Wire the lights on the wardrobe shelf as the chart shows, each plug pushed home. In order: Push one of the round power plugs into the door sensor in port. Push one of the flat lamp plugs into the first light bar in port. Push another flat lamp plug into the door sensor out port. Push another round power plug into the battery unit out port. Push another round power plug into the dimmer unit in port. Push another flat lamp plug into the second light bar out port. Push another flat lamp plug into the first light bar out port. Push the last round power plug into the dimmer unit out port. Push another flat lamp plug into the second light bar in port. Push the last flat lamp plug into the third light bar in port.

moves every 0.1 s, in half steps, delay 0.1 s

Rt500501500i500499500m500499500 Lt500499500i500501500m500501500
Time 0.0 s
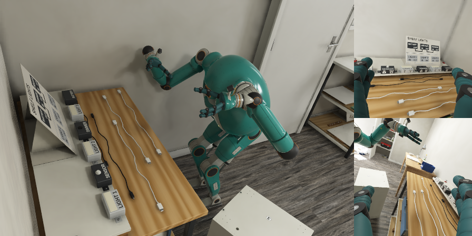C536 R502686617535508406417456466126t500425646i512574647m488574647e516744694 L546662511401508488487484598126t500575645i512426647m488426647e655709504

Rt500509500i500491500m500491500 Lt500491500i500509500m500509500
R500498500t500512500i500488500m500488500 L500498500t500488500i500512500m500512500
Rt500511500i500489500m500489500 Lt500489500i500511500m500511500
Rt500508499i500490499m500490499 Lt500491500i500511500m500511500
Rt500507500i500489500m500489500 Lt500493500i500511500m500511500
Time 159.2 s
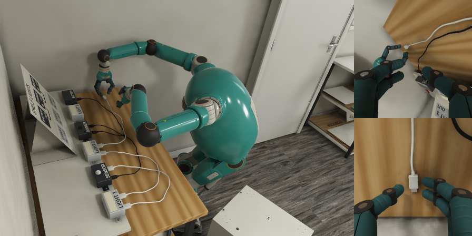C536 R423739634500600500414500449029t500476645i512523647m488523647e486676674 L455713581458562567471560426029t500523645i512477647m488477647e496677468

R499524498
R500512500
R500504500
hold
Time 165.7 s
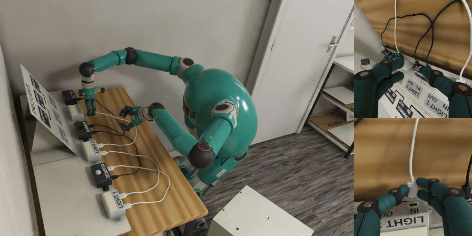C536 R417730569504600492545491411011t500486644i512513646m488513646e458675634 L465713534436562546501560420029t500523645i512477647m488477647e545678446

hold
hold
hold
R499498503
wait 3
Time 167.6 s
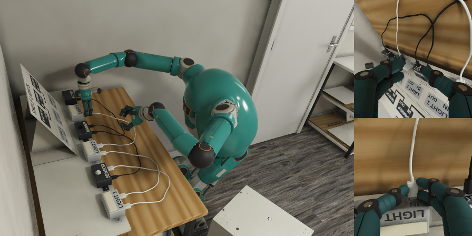C536 R413730568506600495545493411011t500486644i512513646m488513646e458676627 L465712535436561546500560420029t500523645i512477647m488477647e545678446

R490502495500500504500
R485502493498498505500
R482502492496496506500
R479504491495496508500t500541470i500465478m500465479
R479504491495496510500e502492506
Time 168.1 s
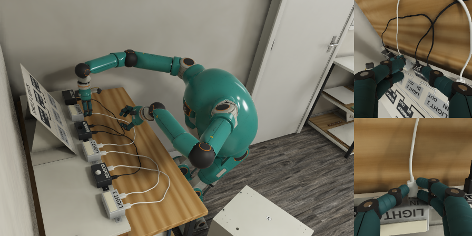C536 R412730567504600495547494412011t500486644i512513646m488513646e458676627 L465712535436561546500560420029t500523645i512477647m488477647e545678446

R481502490495498508500
R481502490
R482502492
R489502493499504498500
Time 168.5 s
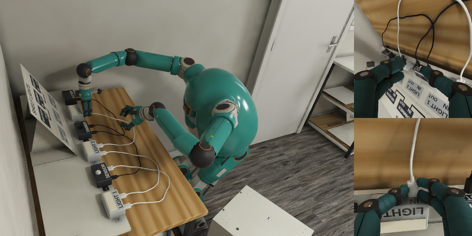C536 R412731567500600493549494413011t500486644i512513646m488513646e458675629 L465712535436561546500560420029t500523645i512477647m488477647e545677446

R497500497502508495500
R499500498503508492500
R499500498502506495500
R499500498501504497500
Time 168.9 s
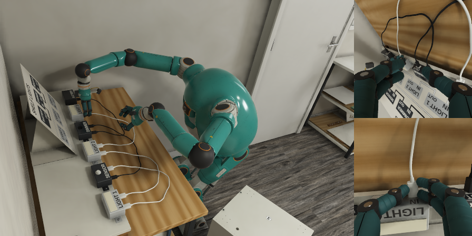C536 R412731567504600494546493412011t500486644i512513646m488513646e458675627 L465713534436562546501560420029t500523645i512477647m488477647e545677446

hold
hold
Rt500523488i500480491m500481491
R500502500t500501500i500499500m500499500
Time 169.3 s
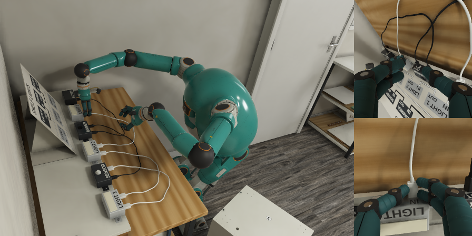C536 R412730567505600495545493411011t500486644i512513646m488513646e458675627 L465713534436562546500560420029t500523645i512477647m488477647e545677446

Rt500499500i500501500m500501500
Rt500498500i500502500m500502500
Rt500497500i500503500m500503500
Rt500492500i500510499m500510500
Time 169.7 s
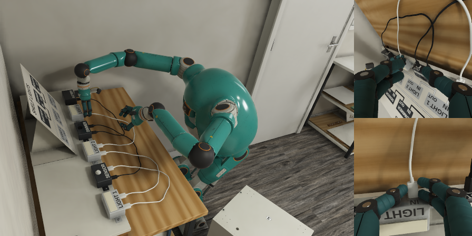C536 R412731567505600495545493411016t500483644i512516647m488515646e458675627 L465713535436561546500560420029t500523645i512477647m488477647e545677446

Rt500488501i500511500m500513500
Rt500492501m500514500
Ri500504500m500512500
Rm500509500
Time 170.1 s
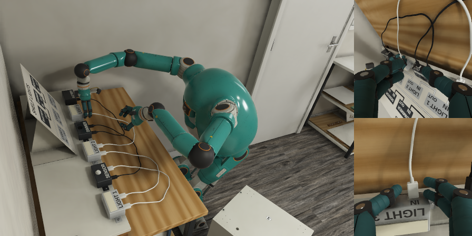C536 R412731567505600495545493411037t500473645i512526647m488527646e458675627 L465713535436562546500560420029t500523645i512477647m488477647e545677446

Rm500504500
Rm500497500
Rm500495500
Rm500495500
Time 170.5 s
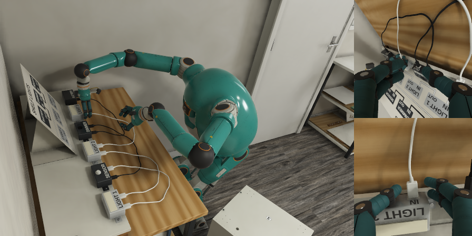C536 R412731567505600495545493411039t500472645i512526647m488531646e458675627 L465713534436562546501560420029t500523645i512477647m488477647e545677446

hold
R500498500m500498500
R501490502m500498500
R503478503m500498500
R513464506m500498500
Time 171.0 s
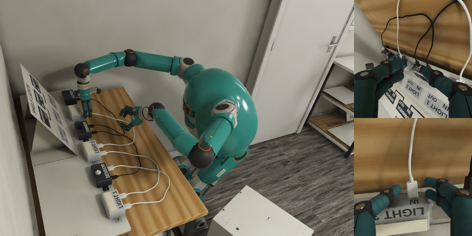C536 R412730567505600495545493411038t500472645i512526647m488528646e458674627 L465713534436562546501560420029t500523645i512477647m488477647e545677446

R528452511
R539452519498500507500
R548462527496500518500
R554472529493500526500m500501500
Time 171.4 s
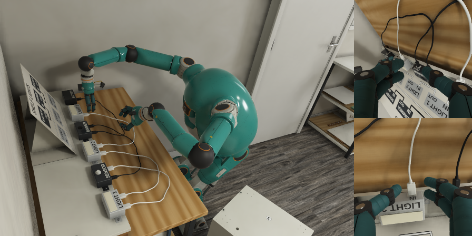C536 R417721570502600494545494411037t500472645i512526647m488526646e459670634 L465713534436561546500561420029t500523645i512477647m488477647e545677446

R558476529492500529500e522476592
R563478530489500534500e529472589
R562478528490500531500
R552486525494500519500
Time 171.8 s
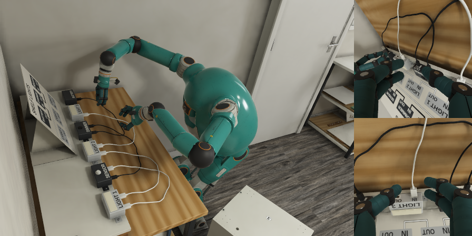C536 R429714576478597487545499411037t500472645i512526647m488527646e464664655 L464712535436561546500561420029t500523645i512477647m488477647e545677446

R533484515497500510500
R515496507
hold
hold
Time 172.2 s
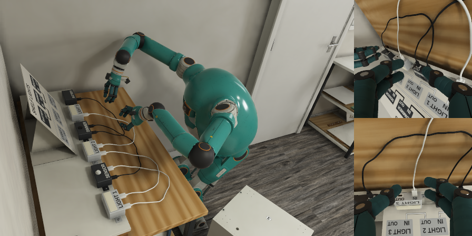C536 R437712580469594485545501411037t500472645i512526647m488527646e467662662 L465713534436561546500560420029t500523645i512477647m488477647e545677446

hold
hold
hold
hold
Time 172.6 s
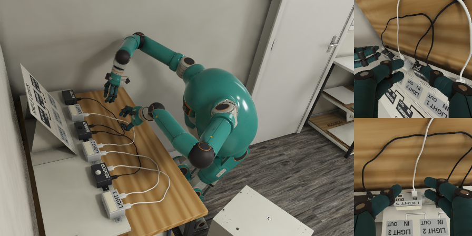C536 R437712580469594485545501411037t500472645i512526647m488527646e467662662 L465713534436562546501560420029t500523645i512477647m488477647e545677446

hold
hold
hold
hold
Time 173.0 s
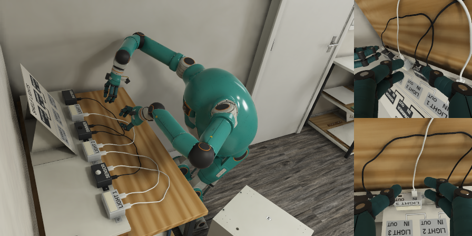C536 R437712580469594485545501411037t500472645i512526647m488527646e467662662 L465713534436562546500560420029t500523645i512477647m488477647e545677446

done
